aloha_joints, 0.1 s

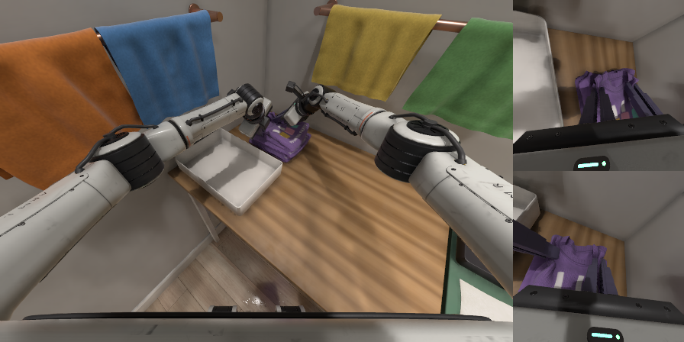R joints 80 6 -92 22 -67 36 -57, 801 -88 854, 61 42 -67, 74 -60 29, 7. L joints 75 -1 -75 46 50 -59 -75, 722 -19 846, 56 -15 -81, 65 -53 55, 7. Torso joints 316. Base. Head 0 50. Camera 147 0 1281, 64 0 -77, 0 -100 0
[1.307, -0.012, -1.314, 0.799, 0.864, -1.035, -1.310, 0.05, 1.389, 0.111, -1.605, 0.377, -1.164, 0.623, -0.987, 0.05, 0.316, 0.000, 0.000, 0.000, 0.001, 0.872]

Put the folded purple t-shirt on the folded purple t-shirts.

[1.306, -0.008, -1.315, 0.806, 0.862, -1.034, -1.310, 0.16, 1.387, 0.095, -1.594, 0.343, -1.155, 0.633, -1.013, 0.19, 0.316, 0.000, 0.000, 0.001, 0.001, 0.871]
